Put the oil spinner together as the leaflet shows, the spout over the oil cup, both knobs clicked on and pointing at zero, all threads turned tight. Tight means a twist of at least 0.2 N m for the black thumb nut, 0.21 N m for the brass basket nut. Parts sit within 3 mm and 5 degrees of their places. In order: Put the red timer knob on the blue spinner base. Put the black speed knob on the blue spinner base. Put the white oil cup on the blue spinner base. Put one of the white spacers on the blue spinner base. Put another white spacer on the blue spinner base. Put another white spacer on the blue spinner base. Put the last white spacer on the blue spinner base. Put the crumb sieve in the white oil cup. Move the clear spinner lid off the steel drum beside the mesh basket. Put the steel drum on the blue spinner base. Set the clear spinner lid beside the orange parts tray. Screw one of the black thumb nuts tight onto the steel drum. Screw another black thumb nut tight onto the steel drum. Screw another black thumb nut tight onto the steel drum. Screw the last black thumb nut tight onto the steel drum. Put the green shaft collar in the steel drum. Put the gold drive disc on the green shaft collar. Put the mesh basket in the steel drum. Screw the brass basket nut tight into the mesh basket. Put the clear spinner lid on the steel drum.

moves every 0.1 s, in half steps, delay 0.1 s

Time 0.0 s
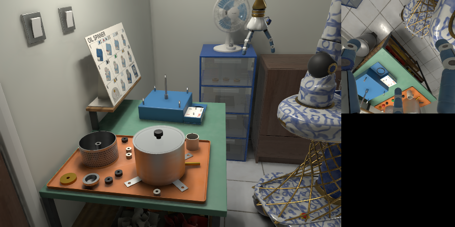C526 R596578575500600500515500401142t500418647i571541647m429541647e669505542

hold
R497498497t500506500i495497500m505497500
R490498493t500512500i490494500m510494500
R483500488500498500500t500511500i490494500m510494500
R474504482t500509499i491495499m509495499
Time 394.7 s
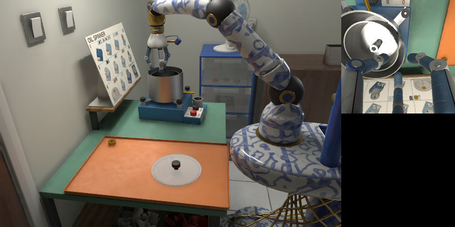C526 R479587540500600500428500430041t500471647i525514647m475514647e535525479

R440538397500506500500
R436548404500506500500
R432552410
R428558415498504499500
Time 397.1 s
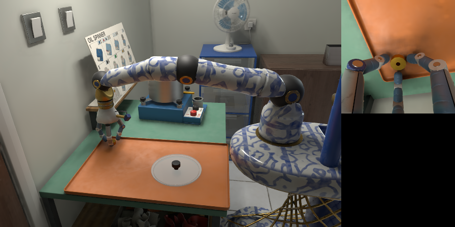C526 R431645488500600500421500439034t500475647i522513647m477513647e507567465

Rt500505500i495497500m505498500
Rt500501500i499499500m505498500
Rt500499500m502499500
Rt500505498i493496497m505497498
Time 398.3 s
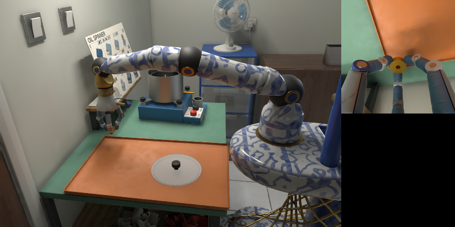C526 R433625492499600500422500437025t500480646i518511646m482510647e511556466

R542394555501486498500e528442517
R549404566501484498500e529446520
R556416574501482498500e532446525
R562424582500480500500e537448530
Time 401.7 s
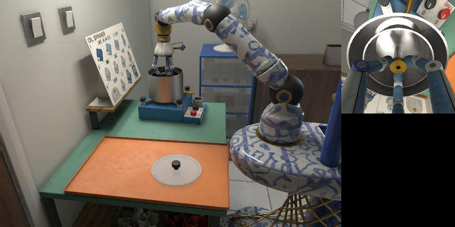C526 R488599561500600500471500404025t500480646i517511646m482510646e535531495

hold
R500502500501546498500
R500500500501592498500
R500500500500612500500e481512488
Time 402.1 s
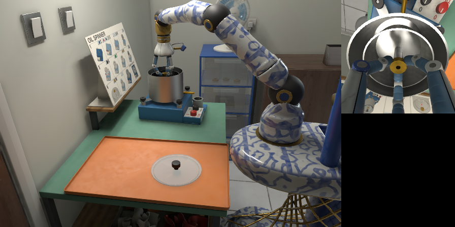C526 R488599561500600500443500418025t500480646i518510646m482511646e534532495

R500500500500614500500
R499502502500616500500
R501502503500614500500i485494493m514493493
R501502503500614500500
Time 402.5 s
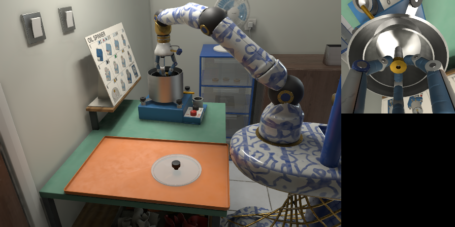C526 R488599561500600500401500488025t500480646i518510647m482511646e531534492

R499502502500614500500e480516490
R499502502500614500500
R499502502500614500500i484495493m513491493
R501502503500614500500
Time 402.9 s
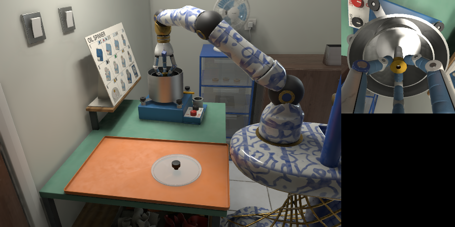C526 R488599561500600500425500566025t500480646i518510647m483511646e527537490

R501502503500614500500e483518493
R501502503500616500500
R501502503500614500500
R503502503500614500500
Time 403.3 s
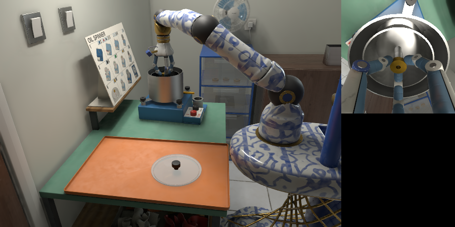C526 R487599561500600500498500600025t500480646i518511646m482511646e524540489

R503502503500614500500e483518493
R503502503500614500500
R504502501500614500500
R504502501501614498500
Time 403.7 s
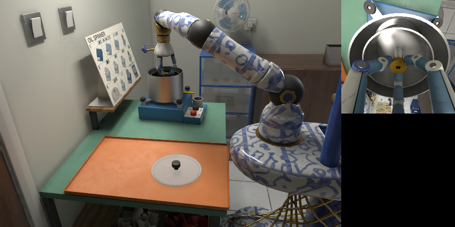C526 R487599561499600500573501568025t500480646i518510646m482510646e522543487

R504502501501616498500e485522495
R504502501500616500500
R504502501500614500500
R504502501500614500500
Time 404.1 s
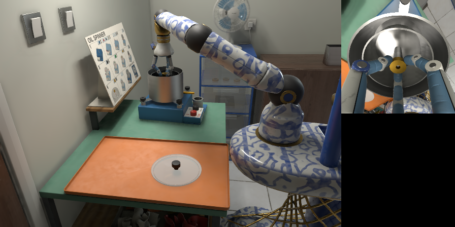C526 R487599561500600500600501491025t500479646i518510646m482510646e519547487

R502502501500614500500e488520498
R502502501500614500500
R502502501499608497500
R502502501498568499500
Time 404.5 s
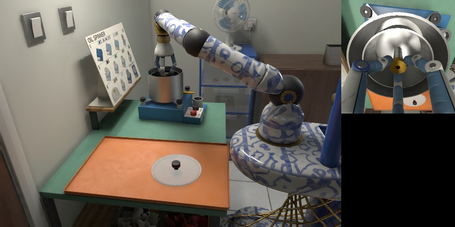C526 R488599561500600500561500421025t500480646i517511646m482510646e517550487

R502502501500526500500
hold
Rm514493494
Rt500508497i489496496m511495496
Rt500503499i496499499m504498499
Rt500499500i501500500m499500500
Rt500499500i501501500
Rt500498500i502501500m499501500
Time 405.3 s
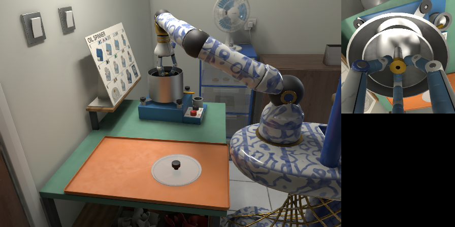C526 R488599561500600500552500414028t500478647i518511647m480511647e517550486

Rt500498500m499501500
Rt500496500i503502500m497502500
Rt500497500
Rm499501500
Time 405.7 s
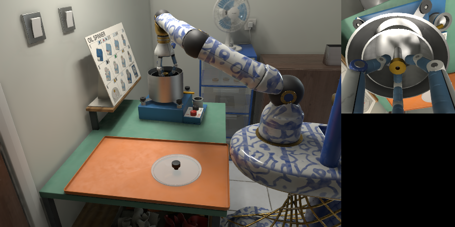C526 R488599561500600500552500415034t500475647i521513647m477512647e517550486

Ri502500500
R500500500500492500500
R498498499500452500500i501500500e501498503
R496496499500408500500
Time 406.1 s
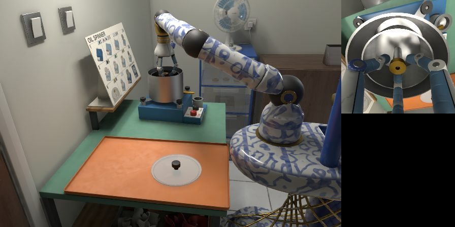C526 R488599561500600500564500423036t500474647i523513647m477513647e517550487

R498496499500384500500
R500496500500380500500e508484502
R500498500500380500500t500499500
R500500500500380500500
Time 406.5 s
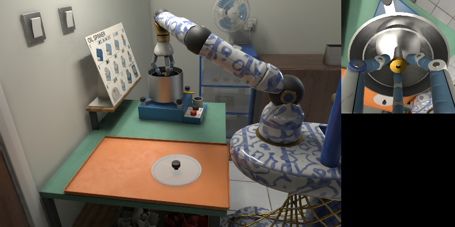C526 R487599561500600500600500498036t500474647i523513647m477513647e519547487

R500500500500382500500e510486501
R501498498500382500500
R498500499500380500500
R502498501500380500500
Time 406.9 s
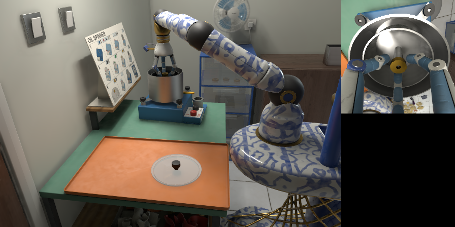C526 R487599561500600500566500576037t500473647i523513647m477513647e522543488

R502498501500380500500e511486505
R500500500500380500500
R498500499500382500500
R500498500500382500500
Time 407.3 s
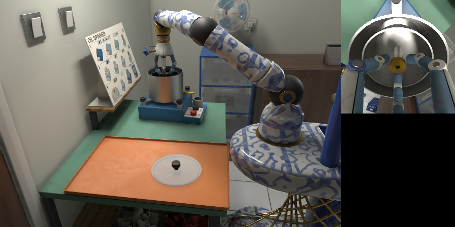C526 R487599561500600500484500599037t500473647i523513647m477513647e525540489

R500498500500380500500e512488508
R500500500500380500500
R500500500500380500500
R502498501500382500500
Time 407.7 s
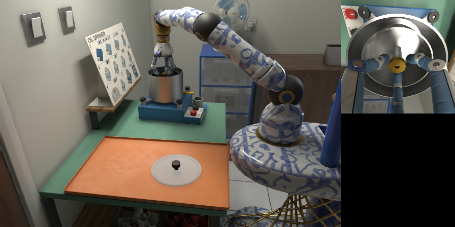C526 R487599561500600500414500550037t500473647i523513647m477513647e528537491

R500498500500382500500e512490508
R500498500500380500500
R500500500500380500500
R500498500500380500500
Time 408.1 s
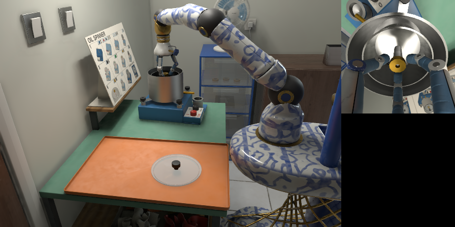C526 R487599561500600500406500466037t500473647i523513647m477513647e531534493

R501500498500382500500
R500500500500382500500t500503500i497498500m503499500e512492508
R500498500502380501500t500505500i496497500m505497500
R498500499502380501500t500505500i496497500
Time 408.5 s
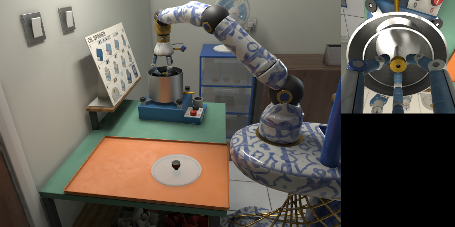C526 R487599561500600500466500406032t500476647i521512647m479512647e534532495

R500500500500380500500t500505500i499500500m505497500
R500498500500396500500t500500499m505497500
R500498500500478500500t500502499i496497498m504499498
R502500501500568500500t500506497i490492495m510497495e487506488
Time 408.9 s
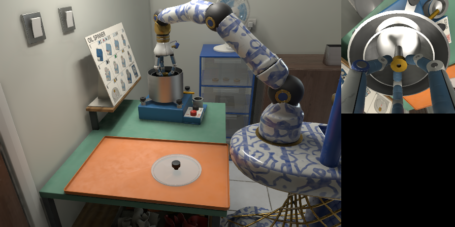C526 R487599561500600500525500403028t500478646i520512647m481510648e537531497

R502500501500612500500t500511496i485491493m514493492
R500500500500620500500t500511496i485493493m514490492
R502500501500620500500i485495494m513490493
R500500500500622500500
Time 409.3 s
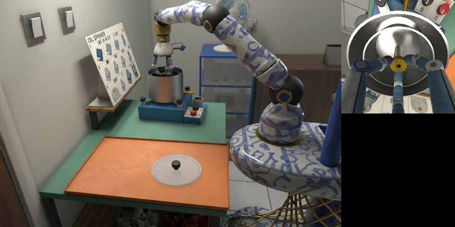C526 R487599561500600500444500417025t500480646i519510646m483510646e534532494

R501500498500622500500e479512485
R501500498500620500500
R499500497500620500500
R500500500498620499500
